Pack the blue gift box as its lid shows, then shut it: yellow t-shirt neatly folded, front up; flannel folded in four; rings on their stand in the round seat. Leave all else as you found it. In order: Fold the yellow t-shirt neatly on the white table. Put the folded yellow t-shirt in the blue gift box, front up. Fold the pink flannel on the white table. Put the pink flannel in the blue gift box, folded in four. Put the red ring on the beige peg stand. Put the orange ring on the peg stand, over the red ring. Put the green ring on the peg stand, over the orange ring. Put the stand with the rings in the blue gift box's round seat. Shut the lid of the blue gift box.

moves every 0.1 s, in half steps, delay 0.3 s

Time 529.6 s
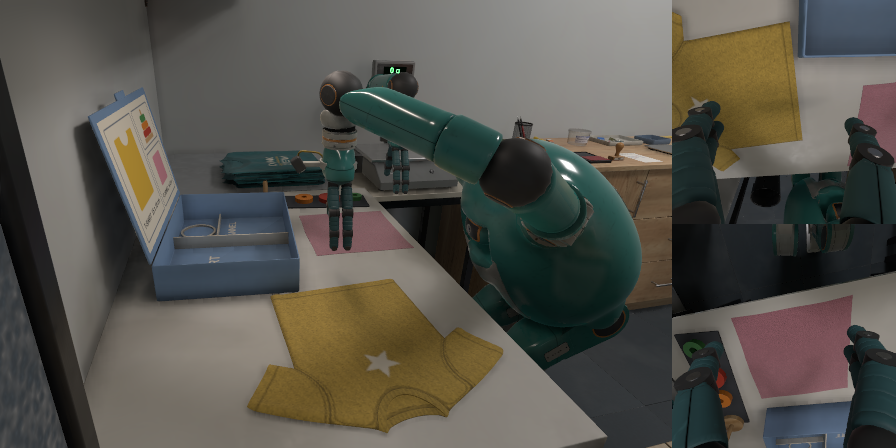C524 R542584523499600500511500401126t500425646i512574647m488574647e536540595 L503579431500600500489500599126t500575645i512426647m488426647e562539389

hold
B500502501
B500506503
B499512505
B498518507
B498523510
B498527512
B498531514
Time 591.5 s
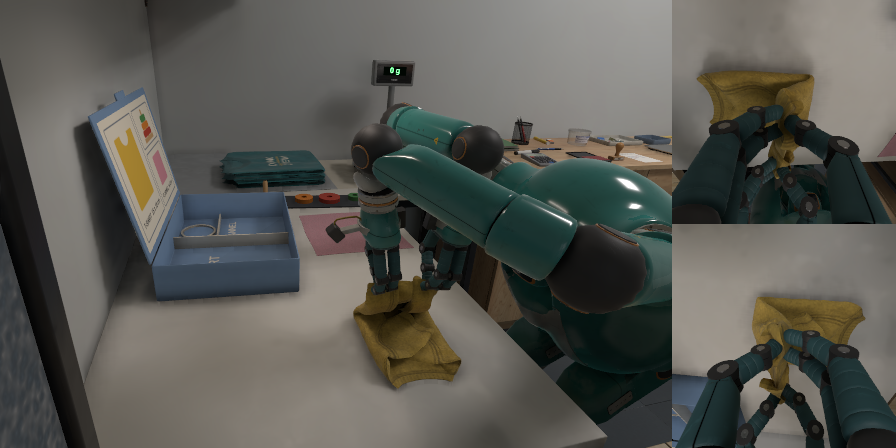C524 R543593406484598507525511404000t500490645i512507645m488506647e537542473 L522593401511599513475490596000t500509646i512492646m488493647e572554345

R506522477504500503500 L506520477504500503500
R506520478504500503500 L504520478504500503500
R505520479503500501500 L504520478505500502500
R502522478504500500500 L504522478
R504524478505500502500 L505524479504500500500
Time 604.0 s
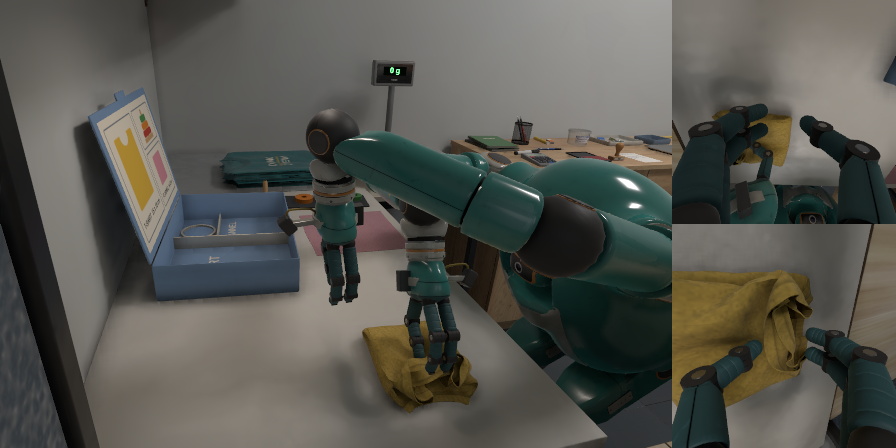C524 R538608377505591458522458412045t500468645i512531646m488530646e529564475 L504588392506600502475500597033t500525645i512475647m488475647e565549358

R500496500
R502492499
R502492495499498498500
R501494493
R501496493500500500500
R502498492e505490493
R504500491
R503500489
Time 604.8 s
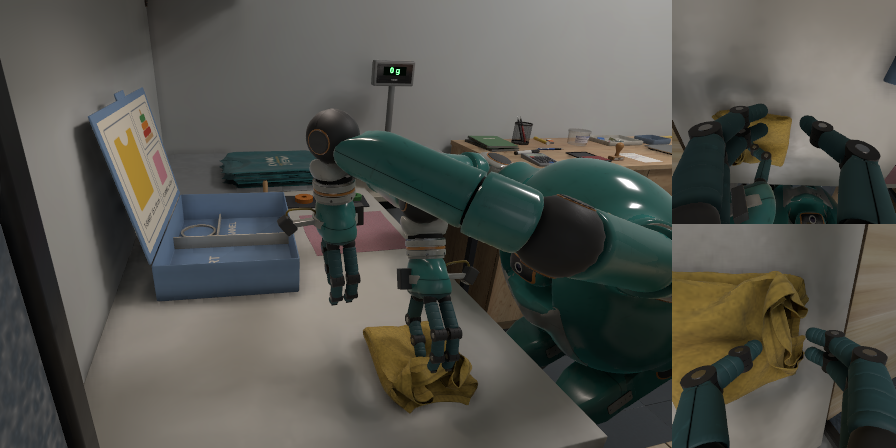C524 R538607377506590458523457412045t500468645i512531646m488530646e529564475 L504588392506600502475500597033t500525645i512475647m488475647e565549358

R503500489
R501498490
hold
R501500497
hold
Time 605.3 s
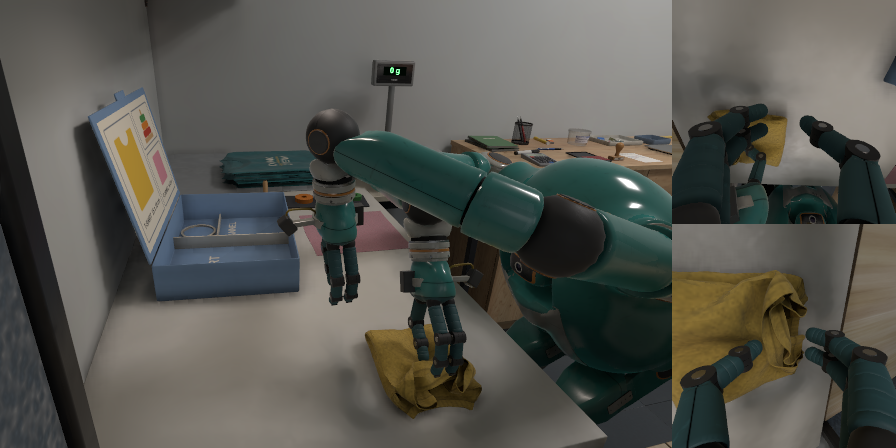C524 R539607374506590458523458412045t500468645i512531646m488530646e531563472 L504588392506600502475500597033t500525645i512475647m488475647e565549358

hold
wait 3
R500500500499502503500 L507504501501500497500
R500500500498502505500 L516510500500500496500
R501500502499502507500 L523516501501500493500
R501500502498504508500 L529520503502500492500
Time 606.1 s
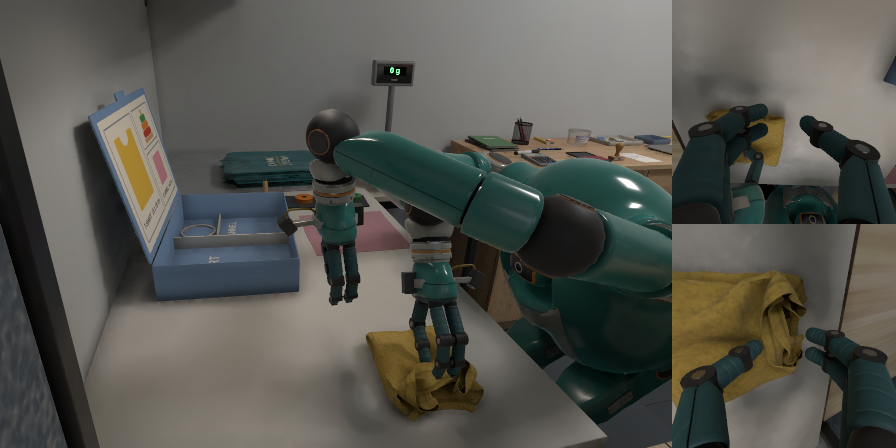C524 R539606373506590458523458412045t500468645i512531646m488530646e531562471 L504588392506600502475500597033t500525645i512475647m488475647e565549358

R500500500496506509500 L531524503502500492500
R502500499497506511500 L531526503503500489500
R503500501499504510500 L526526502503500489500
R503500501499504510500 L524528503501500490500
R501502502499506510500 L522530504501500490500
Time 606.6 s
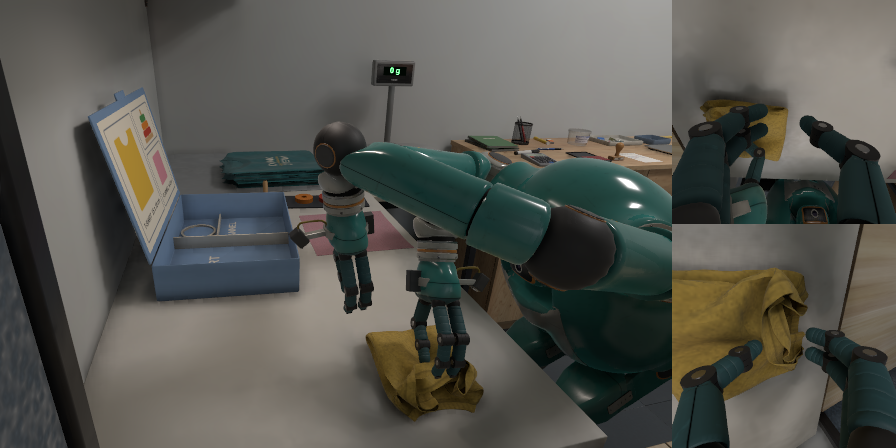C524 R539606373497589455522457412045t500468645i512531646m488530646e531560472 L511593393513599503475500597033t500525645i512475647m488475647e566552353

R500500500498506508500 L522530502502500492500
R502500499498502505500 L519530501
L516532500
L514534501e509506486
R500500500 L514536501
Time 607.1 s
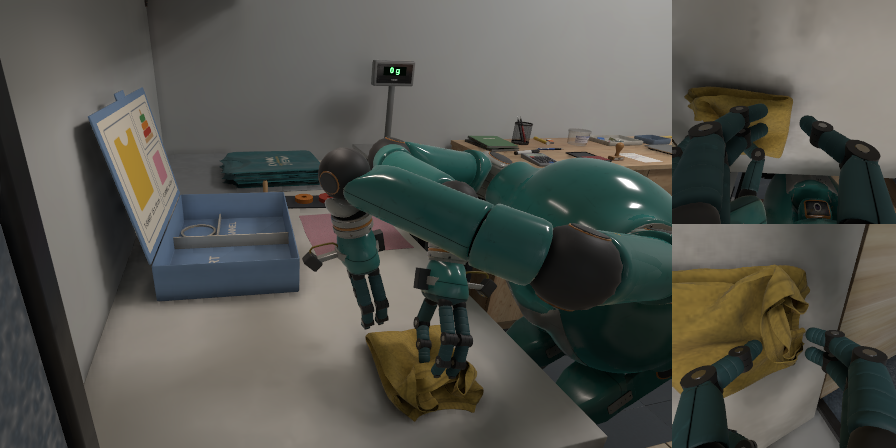C524 R539606373488588454522458412045t500468645i512531646m488530646e531558472 L517600394521598505475500597033t500525645i512475647m488475647e567555351

L512528501
L506520499
L502512499
hold
hold
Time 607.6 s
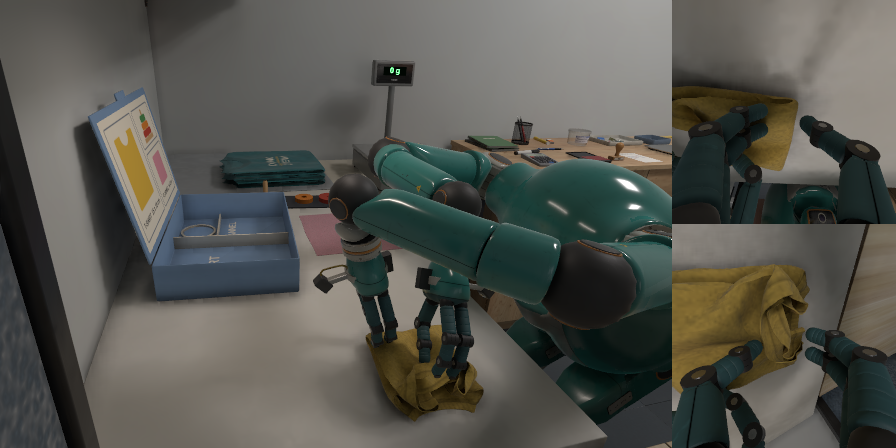C524 R539606373487588454523458412045t500468645i512531646m488530646e531558472 L521609394522597505475500597033t500525645i512475647m488475647e569558347

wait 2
L501502502
hold
L500502500
L502502499
hold
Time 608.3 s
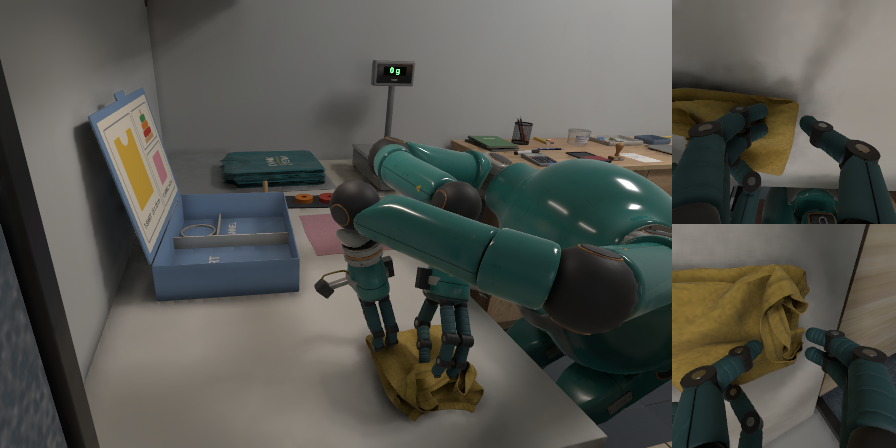C524 R539606373487588454523458412045t500468645i512531646m488530646e531558472 L521611394522598505475500597033t500525645i512475647m488475647e569559346

L500502500
L500504500
hold
L500504500
L500504500i500501500
L502504499
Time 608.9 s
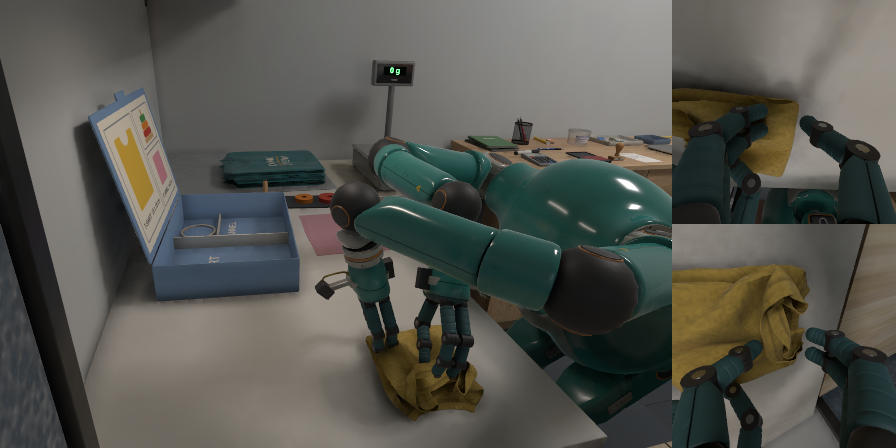C524 R539606373487588454523458412045t500468645i512531646m488530646e531558472 L521611394521598505475500597033t500525645i512475647m488475647e569559346

L502504499
hold
hold
R499500498
R501500497
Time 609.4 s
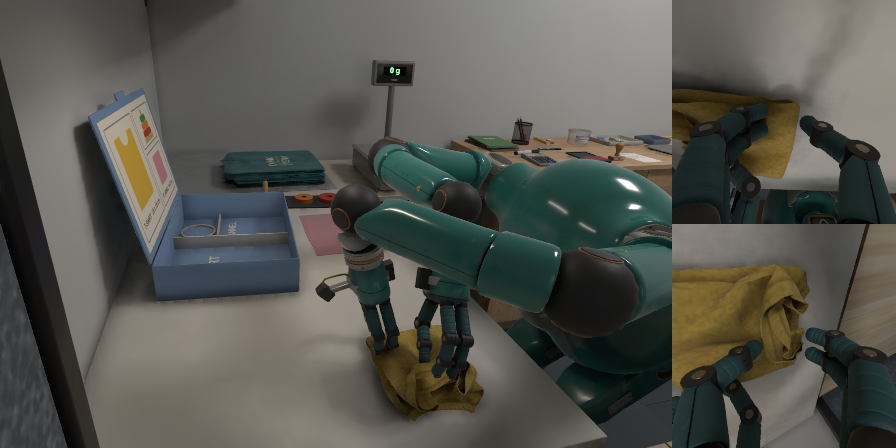C524 R539606373487588454523458412045t500468645i512531646m488530646e531558472 L522612394521598505475500597033t500525645i512476647m488475647e569559346

R502500495e504494495 L501502502
R502500492e505494493
R502500492e505496493 L500502500i500500499
R502500492
R501498490 L500502500
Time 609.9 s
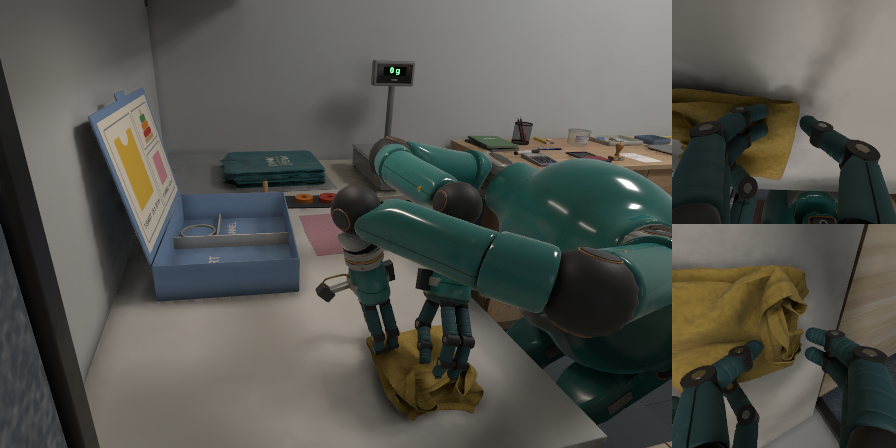C524 R539606372487588454523458412045t500468645i512531646m488530646e532558471 L522612394522598505475500597033t500525645i512476647m488475647e569559346

R501498490
R502500492
R502500492 L500504500i500499501
R502500492 Lm500501500
R502500492t500501500
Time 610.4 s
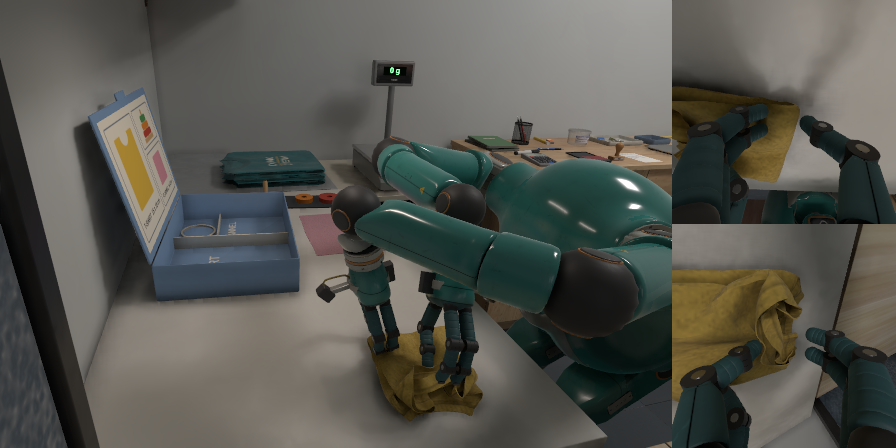C524 R540606370487588454523458412046t500468645i512531646m488530646e533558470 L522613394522598505475500597033t500525645i512476646m488475647e569559346

R502500492
R502500492
R502500492
R502500495498500501500
R501500497t500502500 L500504500
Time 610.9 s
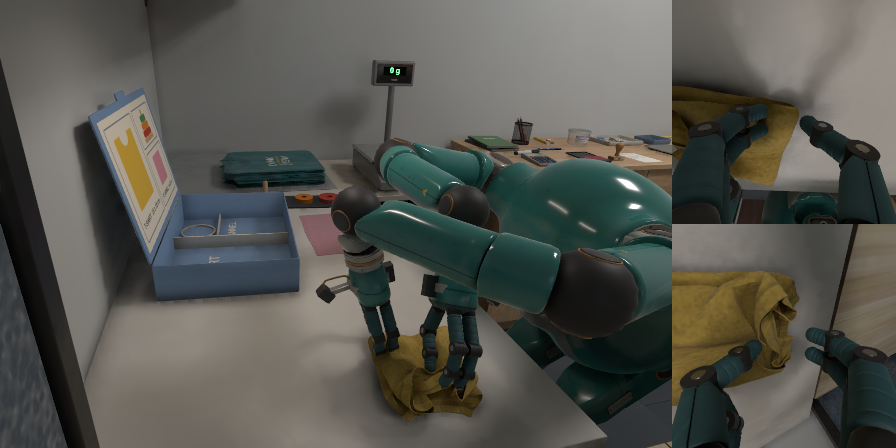C524 R541606368487588454523458412046t500468645i512531646m488530646e534558467 L522613394522598505475500597033t500525645i512475646m488475647e569560346

Li500500501
L500502500
Rt500503500
hold
hold
R501498497t500502500
